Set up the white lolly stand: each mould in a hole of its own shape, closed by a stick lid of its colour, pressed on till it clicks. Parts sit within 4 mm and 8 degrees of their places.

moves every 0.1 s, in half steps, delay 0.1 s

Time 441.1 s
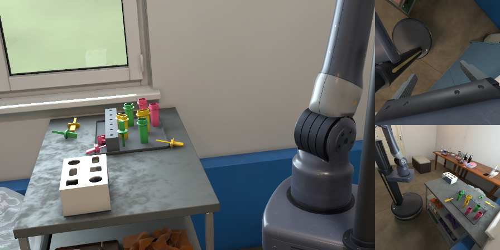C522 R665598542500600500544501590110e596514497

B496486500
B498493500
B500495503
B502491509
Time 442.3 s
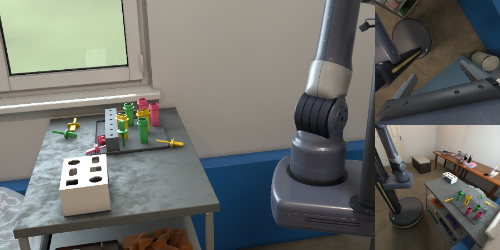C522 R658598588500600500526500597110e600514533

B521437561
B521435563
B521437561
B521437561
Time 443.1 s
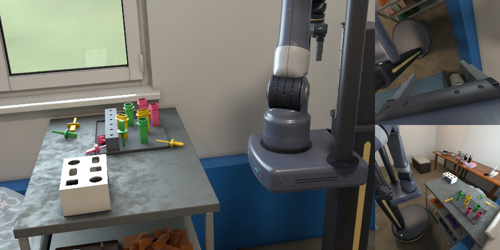C522 R615598663500600499489501599110e583514587

B510468531
B507477523
B504486513
hold
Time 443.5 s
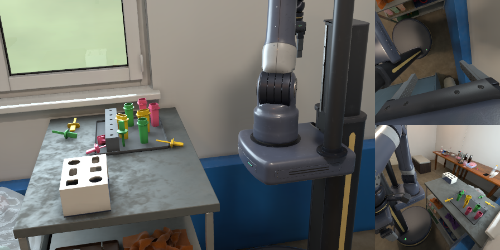C522 R601598677500600499480501598110e575514601

hold
hold
hold
R494500498500500500460
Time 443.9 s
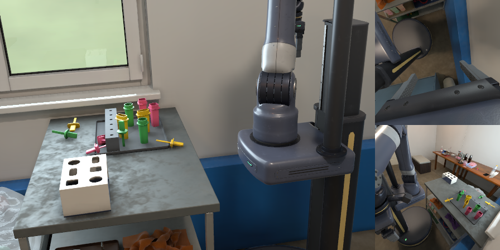C522 R601598677500600500480500598110e575514602

R477500493500496500460
R455502488500490500460
R428510481500484500460
R407516474500480500463
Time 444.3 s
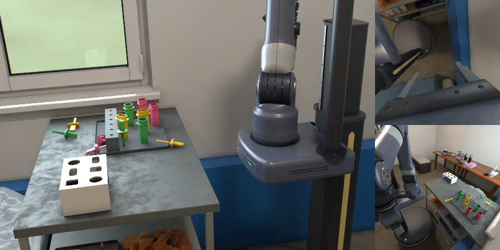C522 R594599676500600500475500597084e573514600

R397518471500478500500
R397520471500476500500
R397520473500476500500
R395520472499478502500
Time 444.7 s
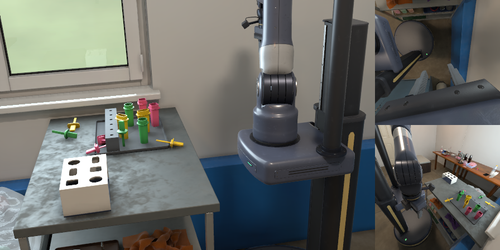C522 R573603670501600500459501591051e569512593

R395522472499478502500
R397522473501476503500
R395520472501476503500
R395520472499478502500
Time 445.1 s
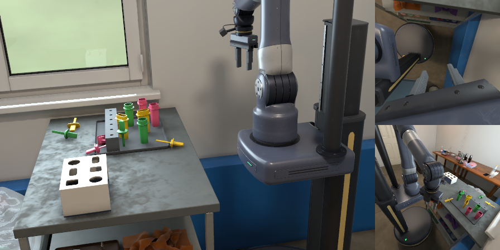C522 R550608664501600500443500582051e566512590

R397522471499478502500
R397522473499476502500
R399520473499478502500
R395522472499478502500
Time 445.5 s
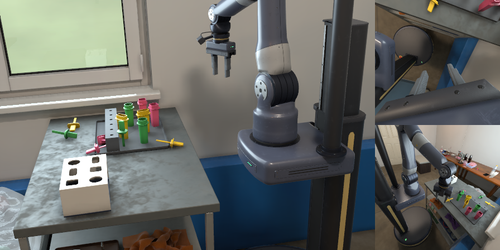C522 R527612658501600500430501571051e562512593

R397522473499478502500
R396522474499476502500
R396520474499476502500
R397520473501478503500
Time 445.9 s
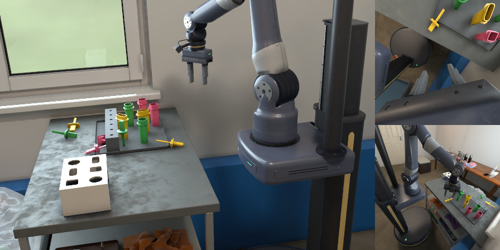C522 R505617652501600500418501558051e554514598

R395522472501478503500
R397522473499478502500
R397522473500476500500
R399522473500476500500
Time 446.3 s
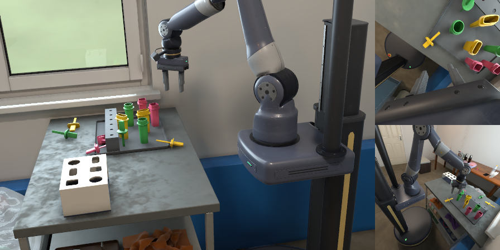C522 R482622646501600500410501543051e541518602

R397524473499476502500
R400524474499478502500
R410522476499482502500
R428520481499484502500
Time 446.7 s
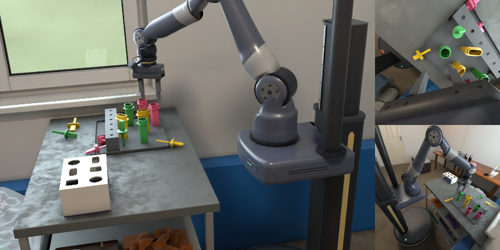C522 R460627640501600500404501527051e525526605

R451520488499488502500
R474518494
R493510497501498503500
R500504500
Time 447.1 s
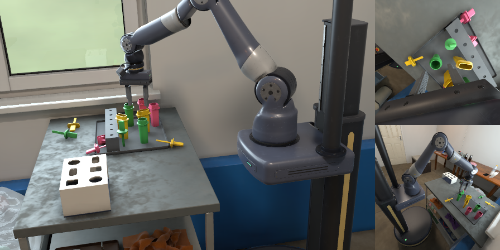C522 R451631637501600500402501520051e516531606

hold
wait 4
R503498499
hold
hold
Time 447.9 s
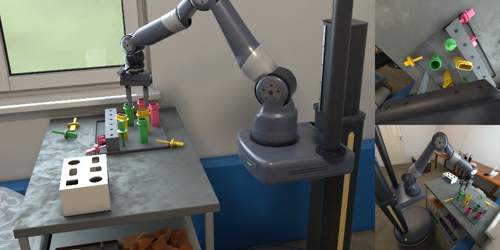C522 R451632637500600500402500520051e517531606

hold
R510518502
R517540505
R517556507
R511562505
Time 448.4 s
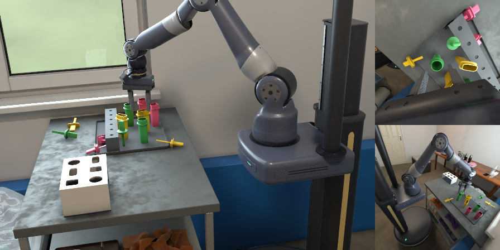C522 R453637638500600500402500520051e516532606

R506552502
R503534499
R503516499500500500500
hold
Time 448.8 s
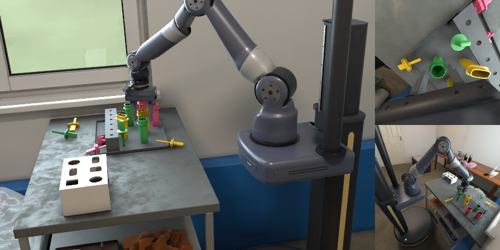C522 R454648639500600500402500520051e512536609

hold
R502498501500500500473
hold
hold
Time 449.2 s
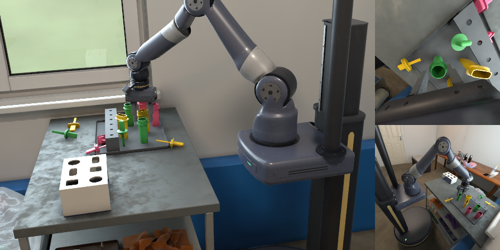C522 R454648639500600500402500520050e512536609

hold
hold
hold
R499496497
R495482487500498500491
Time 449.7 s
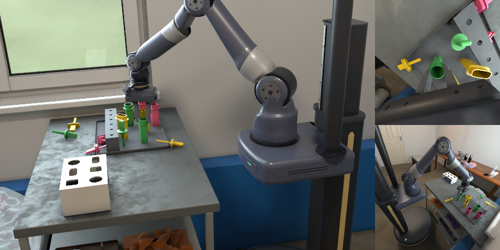C522 R454648639500600500402500520032e512536609

R487468473500494500500
R475462451500488500500
R465462432500484500500
R458464418500482500500
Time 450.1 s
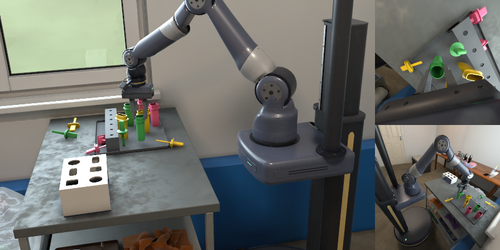C522 R452643635500600500401500517032e513534605

R455466414500482500500
R454470412500480500500
R454472412497480501500
R455472414497482501500
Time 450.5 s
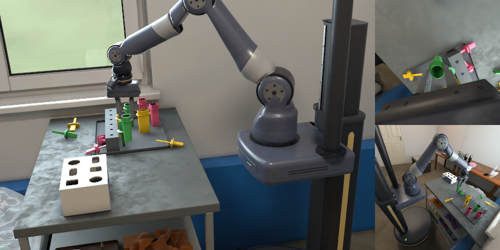C522 R440635614501600501400501500032e510533596

R455472414500480500500
R456474413500480500500
R456472413499482502500
R454470412499480502500
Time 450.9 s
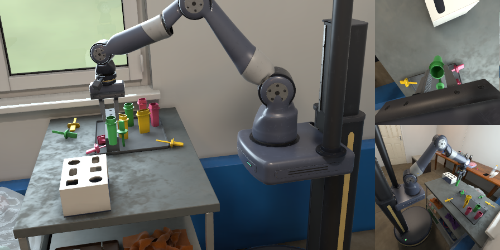C522 R430629595501600501401501486032e506536587

R455474414498480499500
R454474412498480499500
R454474412500480500500
R455476414499482502500
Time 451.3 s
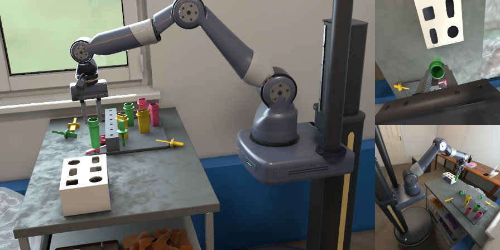C522 R420623575501600500404501471032e500541578

R456480417499482502500
R465490432499484502500
R476502449500488500500
R488512476
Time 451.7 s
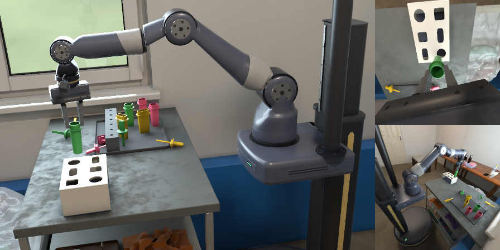C522 R411619560500600501409500459032e493551570

R497520492
R502514501
hold
R501500503
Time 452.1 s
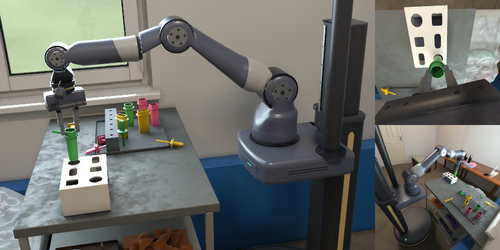C522 R408623554500600501410501456032e491555568

hold
hold
hold
R498510504501500498500
R496524505500500496500
